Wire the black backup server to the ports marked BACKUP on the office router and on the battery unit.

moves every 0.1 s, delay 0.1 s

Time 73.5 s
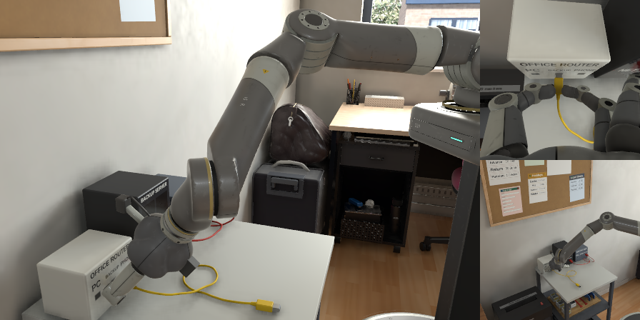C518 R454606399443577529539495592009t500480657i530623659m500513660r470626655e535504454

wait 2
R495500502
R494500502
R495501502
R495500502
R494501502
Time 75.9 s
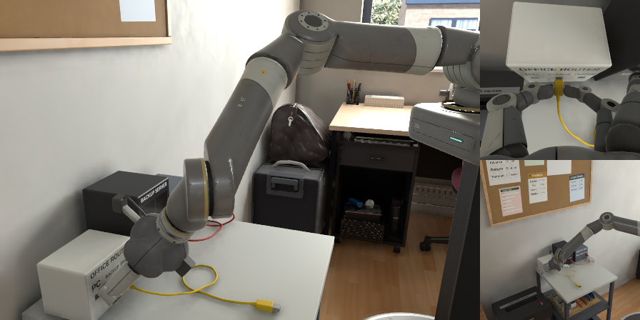C518 R452606400443577529539495592016t500477656i530623658m500516660r470626655e535504454

R512502496502501499500t500499501i500501499m500504500e501501497
R514502496502501499500t500501501r500499501e501499495
R513502496502501499500i500504496e501499494
R507501498
R502501500t500501501i500504496r500499501
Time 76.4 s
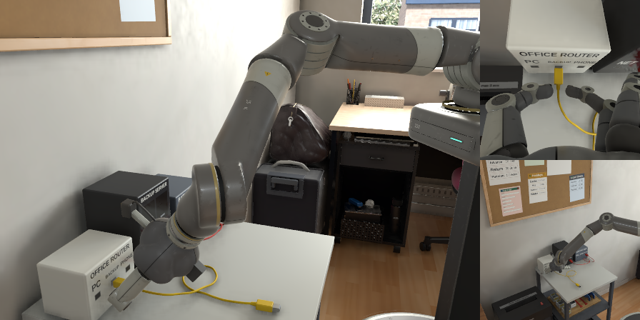C518 R457607398444577531540492591020t500476657i530621660m500520660r470626656e536504452

hold
Ri500503497
Ri500503497
hold
Rt500504500i500506495m500496500
Rt500505500m500495500
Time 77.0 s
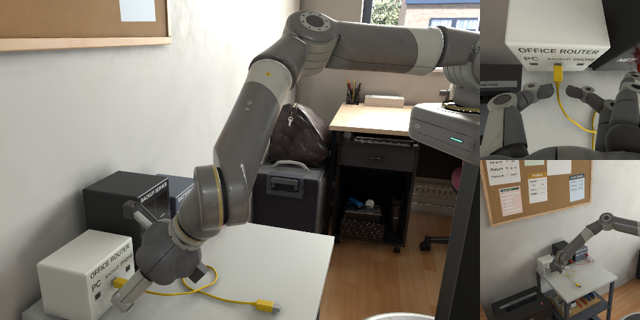C518 R458607398445577532540491591019t500478658i530619662m500520660r470625657e536504452

Rm500495500
Rt500504500m500495500
Rt500503500
Rt500499500m500499500
Rt500505497i500499501m500490495r500497503
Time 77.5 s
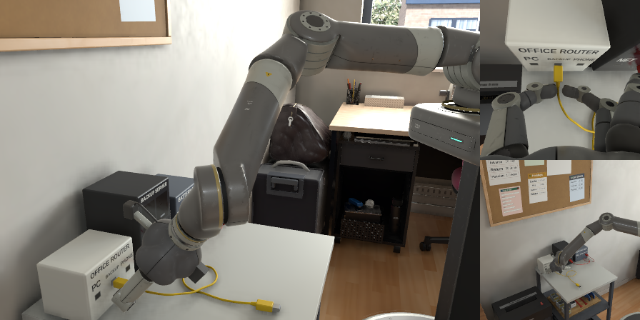C518 R458607398445577532540491591007t500483658i530624658m500513660r470625657e536504452

Rt500502500i500501499m500499500r500499500
Rt500505497i500499501m500492496r500498502
R497500501t500501501i500501499m500504502r500501499
R493500503t500500501m500504502r500504496
R492499503m500505503r500503497
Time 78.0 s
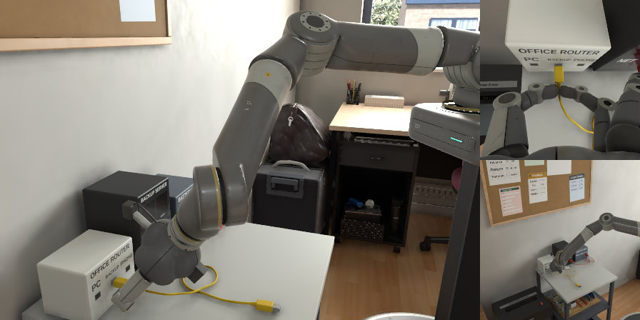C518 R457607398445577532540491591002t500485657i530623658m500510659r470622659e536504452

R492499504i500502498m500504502r500503497
R491499505t500499502m500501500r500504496
R490499506
R489499506t500498503m500499500
R490500507
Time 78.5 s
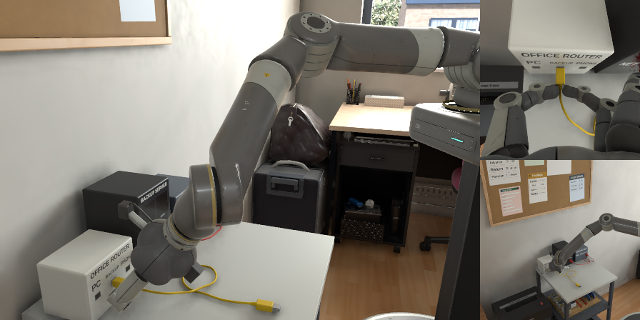C518 R455607398445577531539491592004t500487656i530623659m500514660r470622660e536505452

R492499506t500497504
Rt500496504m500499500
hold
Rt500495505m500498500
R494499506
R497499505
R499500504t500495505
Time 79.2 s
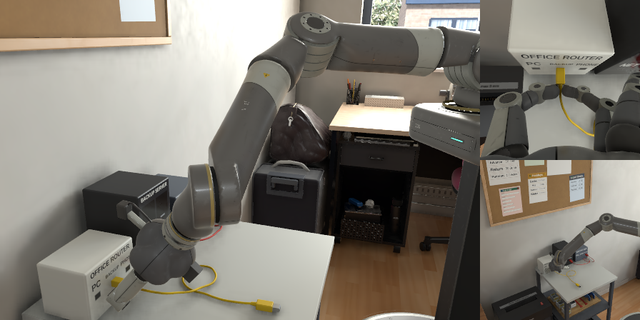C518 R456607398445577531539491592003t500486657i530623659m500513660r470622660e536505452

R500500503t500495505m500500499
R500500502m500501500
R499501501
Rt500497502
hold
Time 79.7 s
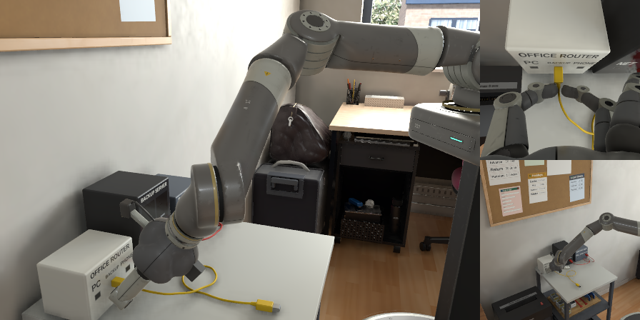C518 R457607399445577532540491591005t500484660i530623659m500512660r470622660e536504452

R498500501t500498501
hold
Rt500494500m500504500
R498500501t500484501m500512500
R497500501t500483501
R497499502t500488499
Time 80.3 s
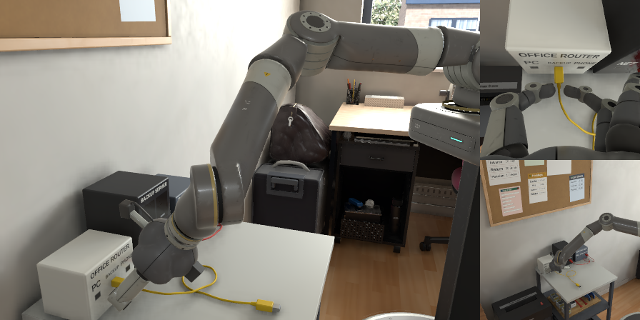C518 R456607399445577532540491591020t500476660i530623659m500519660r470622660e536504452

R502498500t500499498
R513491498500497500500t500503498
R523485496500493501500t500504499e500480514
R527481496500486501500e501474526
R527482496501478500500e502473533
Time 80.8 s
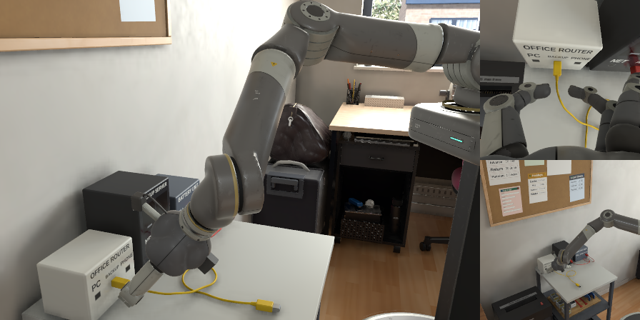C518 R462602397442576527533492594029t500472658i530623659m500524660r470622660e536500455

R524485498501474500500e503477537
R521488498500473500500e504482540
R519490498500472500500e505486541
R517491498500472501500e506489541
R516492499500472501500e508491542
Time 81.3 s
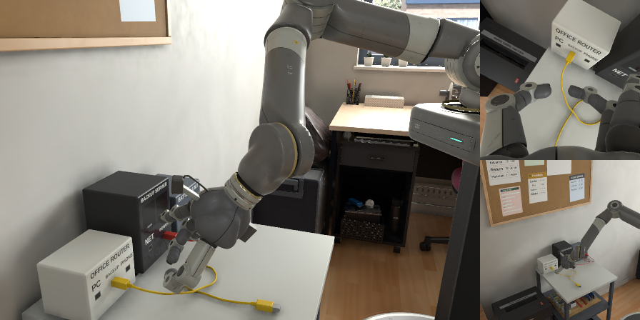C518 R474595395435576497484490598028t500473658i530623659m500524660r470622660e538488475

R516494500499472500500e510492541
R515495500499472500500e511494539
R513494499499472501500e511494535
R513495500499471501500e512491529
R512497501499471500500e512487521
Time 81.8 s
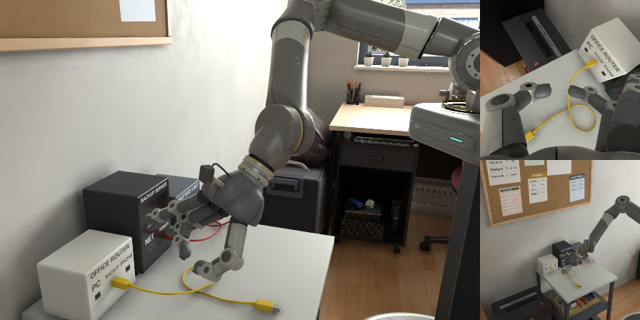C518 R483592394444575464437489577028t500473658i530623659m500524660r470622660e543483495

R511498501499472500500e511482510
R510499501499472500500
R509499500499472500500
R508499501499473500500
R507500502499473500500
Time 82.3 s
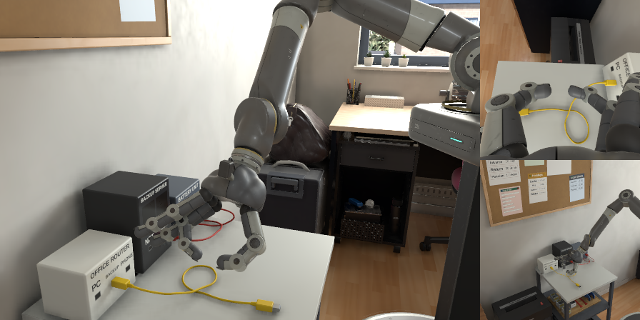C518 R491591393473574438405489529028t500473658i530623659m500525660r470622659e549469493

R507501502499472500500
R507502502499472500500
R507503502499472500500
R507505503499472500500
R506506503499472499500
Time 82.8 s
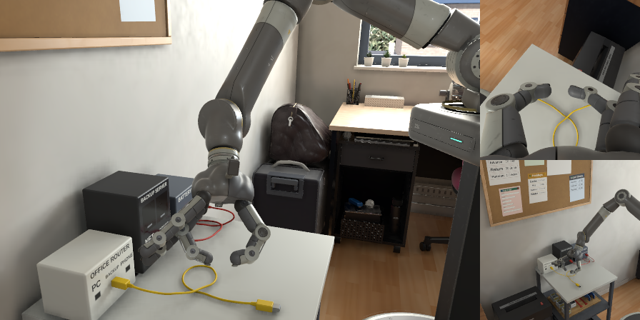C518 R496592394507572431403488477028t500473658i530623659m500525660r470622659e546470483

R506506502500472499500
R506507502500472500500
R506508502499472500500
R505509503499472499500
R504510502499472499500
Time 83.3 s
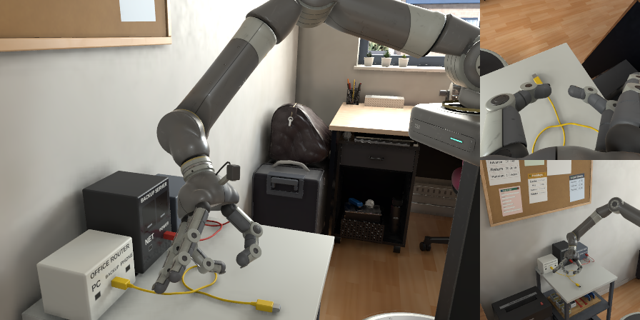C518 R501596397542571444428488431028t500473658i530623659m500525660r470622659e539485473

R505511502500472499500
R505511502500475499500
R505511502500478499500
R505513503500483500500
R505515503500488500500
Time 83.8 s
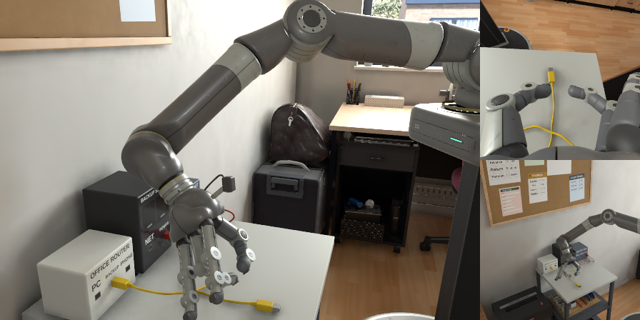C518 R504602399562570466462488408028t500473658i530623659m500525660r470622659e535499461

R503510502500494500500
R501504500500498500500
R500500500
hold
hold
R507501499
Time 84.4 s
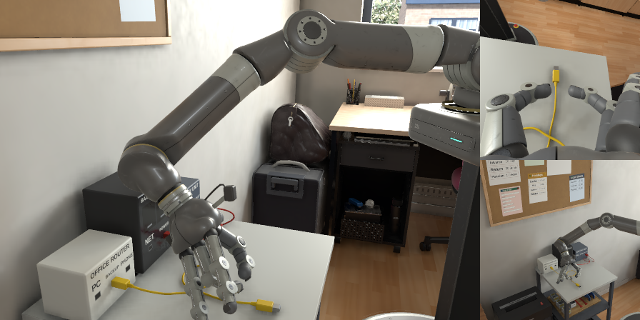C518 R505605399565570471470488405028t500473658i530623659m500525660r470622659e535504457

R513503498
R516506498
R516509498
R513513498
R508515499
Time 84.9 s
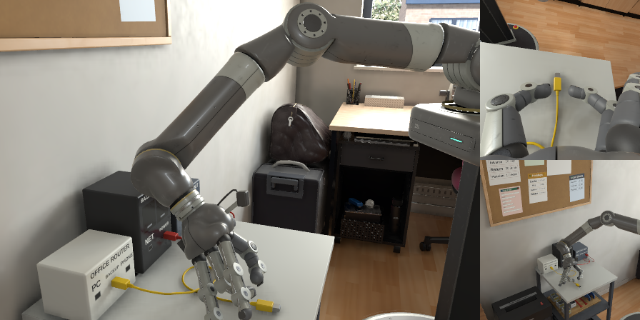C518 R511608398565570471470488405028t500473658i530623659m500525660r470622659e535501459

R504515500
R502513500
R501510500
R500507500
R500506500r500503497
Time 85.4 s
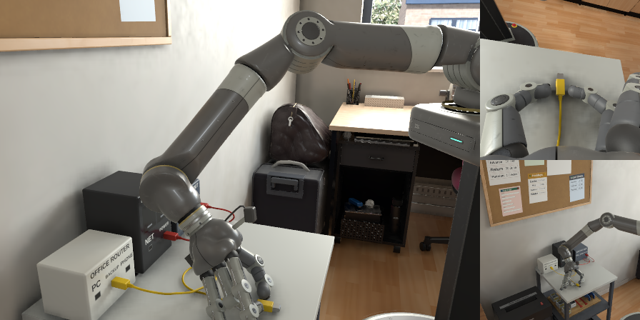C518 R514615398565570470470488405028t500473658i530623659m500525660r470622659e535504458

hold
Rr500503497
Rr500504496
Rt500503501i500502498m500496500r500503497
Rt500504501m500495500
Rm500495500r500502498
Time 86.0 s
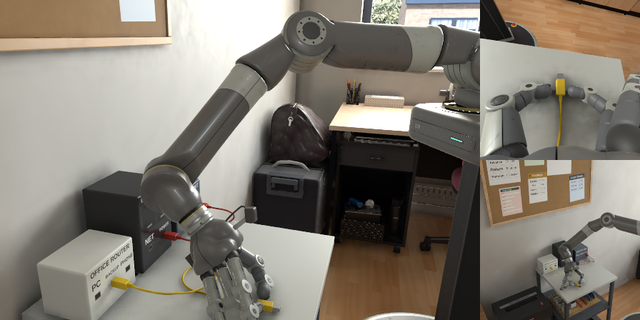C518 R514615398564571470470488405024t500475657i530622659m500522660r470623659e535504458

Rt500503501m500495500
Rt500502501m500495500
Rt500502501m500495500
Rt500503501m500495500
Rt500503501m500495500
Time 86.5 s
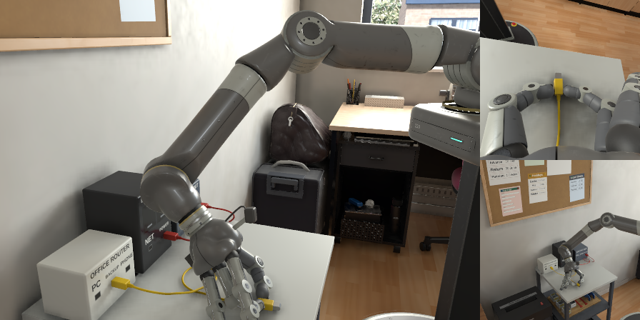C518 R514615398564571470470488405015t500478657i530622659m500516660r470622659e535504459

Rt500499501m500499500
Rt500507496i500501499m500485491r500500499
Rt500517490i500497502m500472479r500497503
Rt500523486i500494505m500464470r500493506
Rt500523486i500492506m500466473r500491507
Rt500524485i500494504m500464472r500490508
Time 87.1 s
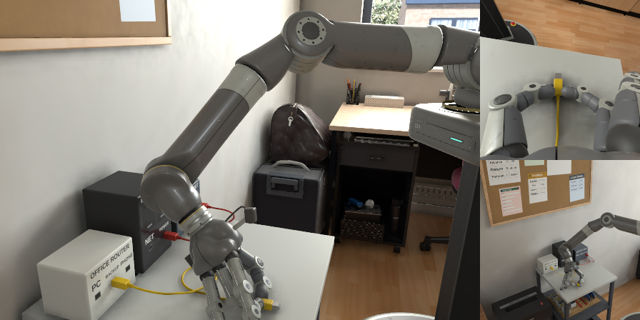C518 R514615398564571470470487406009t500480656i530616664m500512659r470622660e535504459

Ri500496503
Rt500524485i500499501
R501505501r500490508
R501504501
R501501501
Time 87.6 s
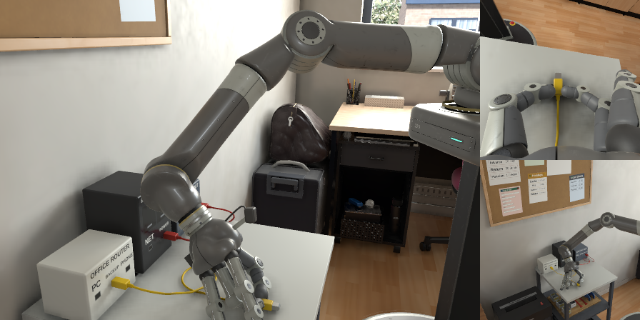C518 R513615398564571469470486406009t500480657i530608670m500512659r470620662e535504459

R501496501i500499500r500490508
R502491501
R501488501i500499500r500491506
R500488500t500524484i500495503
R500489500t500521486i500492504m500467475r500499501
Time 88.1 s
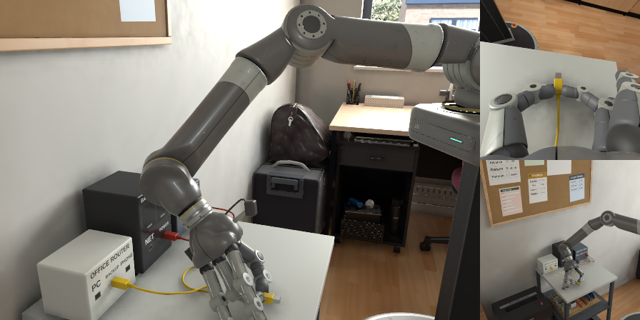C518 R514611398564571470470488405009t500480657i530607671m500512660r470606672e535501459

Rt500518489i500492505m500471480r500499500
R500498500t500515491i500491504m500476484r500499500
Rt500512493i500493504m500480488r500501499
R500500500t500511494i500497501m500482489r500505497
Ri500499500r500509495
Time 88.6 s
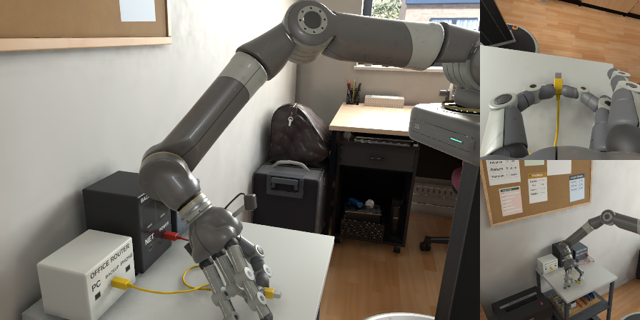C518 R514609398565570471470488405009t500480657i530595677m500512660r470597677e535499459

Ri500515491r500510494
Ri500524486r500510493
Ri500523485r500511493
Ri500520485r500510493
hold
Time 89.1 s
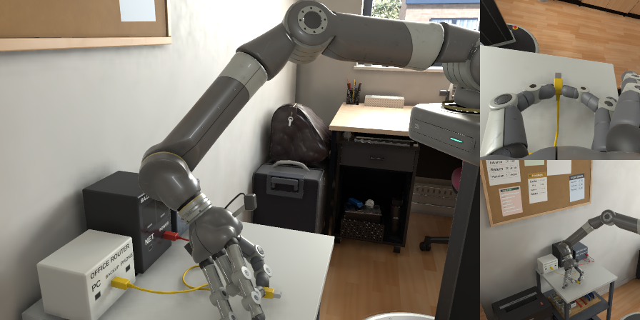C518 R514609398565570471470488405009t500480657i530617663m500512660r470608671e535499459

Rr500510493
Rr500510492
Rr500510491
hold
hold
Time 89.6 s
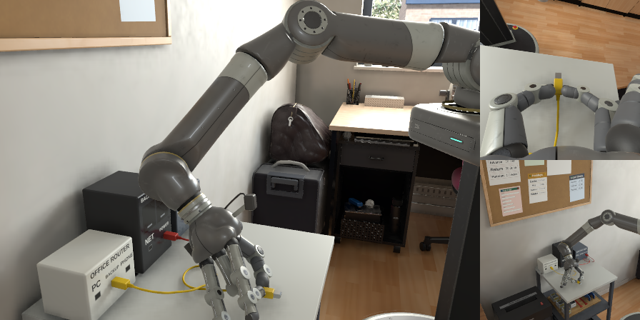C518 R514609398565570471470488405009t500480657i530626656m500512660r470621660e535499459

R497491503500505500500
R494482505500511500500
R493480507500517500500
R494484506500521499500
R494486506500524499500
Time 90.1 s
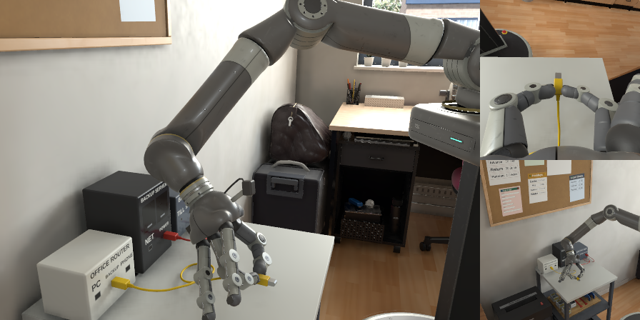C518 R511602400558571459452488413009t500480657i530626656m500512660r470623658e536492466

R494487506500525500500
R494487506500526500500
R493488506500526500500
R493490506500526500500
R493491506500525500500
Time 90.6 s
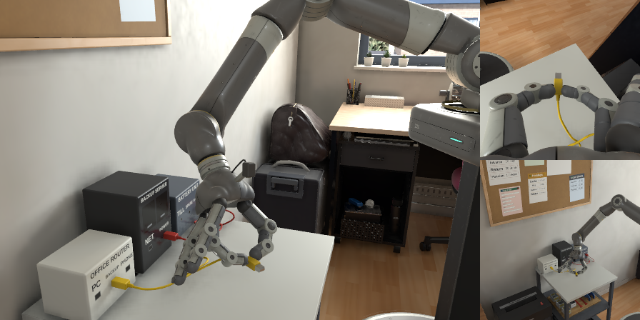C518 R507595403530571436415489449009t500480657i530626656m500512660r470623658e544475484

R493492506500525499500
R493492506500525499500
R492494506500525500500
R492495506500526500500
R492495506500526500500
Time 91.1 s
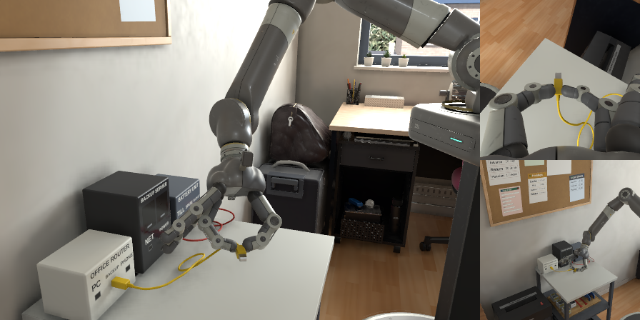C518 R502592405500571429401491490009t500480657i530626656m500512660r470623658e550467493

R492496506500525500500
R492498507500525500500
R492499507500524500500
R491499507500524500500e508542550
R490499506500524500500e506549544
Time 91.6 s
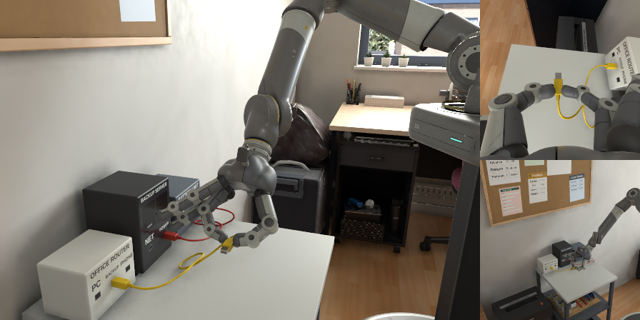C518 R497590410466571439409492541009t500480657i530626656m500512660r470623658e557477517

R489499506500525500500e504551534
R488501507500525500500e501548523
R488502507500526501500e496542510
R488502506500526501500e491535498
R488503506500526501500
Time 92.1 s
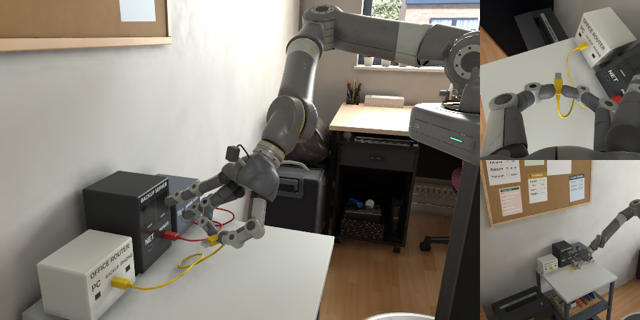C518 R491590414444571458435493575009t500480657i530626656m500512660r470623658e558496527

R487505506500525501500
R487506506500526501500e482518478
R487507506500526500500e481517473
R486507506500526500500e480513468
R485508506500525501500e481509467
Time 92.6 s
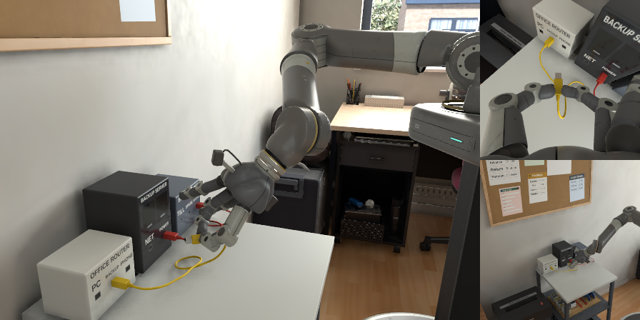C518 R484593419431571488478494597009t500480657i530626656m500512660r470623658e550507519

R485509506501525501500e481511464
R484511507501526500500
R483511507500524500500
R482513507500521500500
R482513508501515500500
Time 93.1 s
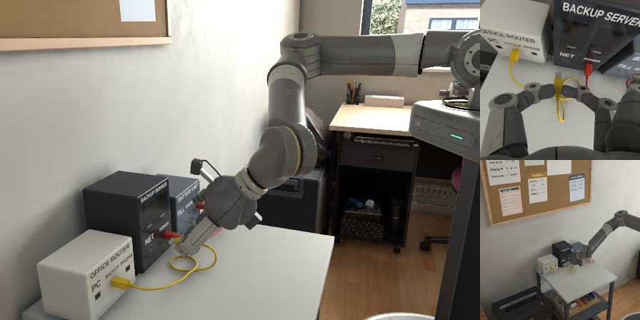C518 R475598424433572520524495597009t500480657i530626656m500512660r470623658e541513502

R483513508501509500500e496511487
R489509506500505501500
hold
hold
R500500500
